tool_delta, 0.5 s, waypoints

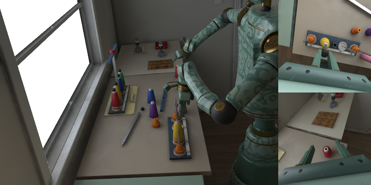R 185 787 2027, -35 65 68, 89 -1 46, 68. L 114 754 1251, -17 99 1, 6 0 100, 21. Base. Camera 936, -5 45 89, 99 11 0

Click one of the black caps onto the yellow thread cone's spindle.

R475495524500500500500 L516501511500500500492 B500500500
